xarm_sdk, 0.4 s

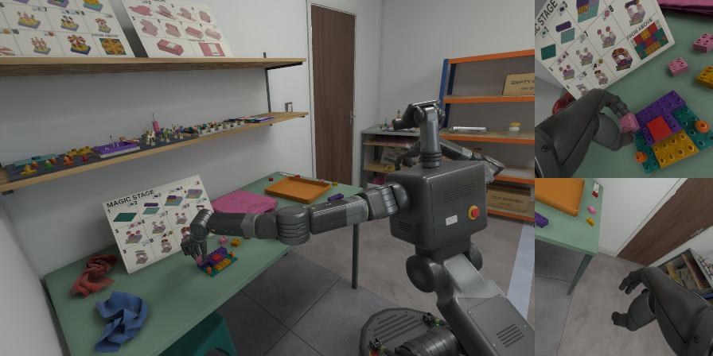R 449 -300 133, 0 0 -100, 100 0 0, 44, tips 15 17 125, 24 76 125, 6 76 125, -10 40 66, -21 39 60. L 340 827 45, 0 0 -100, -89 -46 0, 30, tips 16 -22 125, 24 -67 126, 6 -67 126, -11 -43 56, -22 -42 51. Base. Camera -548 819 648, 89 -30 -34, -35 -93 -9
right.set_servo_cartesian([449.1, -300.1, 133.4, 179.8, 0.1, 89.9])
right.set_gripper_position(390)
right.move_thumb(15.1, 17.1, 124.5)
right.move_index(23.7, 76.2, 125.3)
right.move_middle(5.8, 76.1, 125.1)
right.move_ring(-9.9, 40.0, 66.0)
right.move_little(-21.5, 38.6, 59.6)
left.set_servo_cartesian([340.3, 826.6, 45.4, 179.9, -0.2, -62.3])
left.set_gripper_position(266)
left.move_thumb(15.5, -22.2, 124.7)
left.move_index(23.8, -67.2, 125.8)
left.move_middle(6.4, -67.2, 125.8)
left.move_ring(-10.5, -43.3, 55.6)
left.move_little(-22.0, -41.6, 50.9)
base.move(0.0, 0.0, 0.0)

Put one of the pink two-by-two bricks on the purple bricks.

right.set_servo_cartesian([449.0, -300.1, 133.4, 179.8, 0.1, 89.9])
right.set_gripper_position(389)
right.move_thumb(15.0, 17.3, 124.5)
right.move_index(23.2, 75.9, 125.3)
right.move_middle(5.8, 75.8, 125.1)
right.move_ring(-10.0, 40.0, 66.0)
right.move_little(-21.0, 39.1, 59.3)
left.set_servo_cartesian([379.2, 795.5, 71.8, 179.9, -0.3, -66.8])
left.set_gripper_position(450)
left.move_thumb(15.5, -11.6, 124.8)
left.move_index(23.8, -80.6, 125.8)
left.move_middle(6.4, -80.6, 125.8)
left.move_ring(-10.5, -41.3, 59.6)
left.move_little(-22.0, -40.6, 53.8)
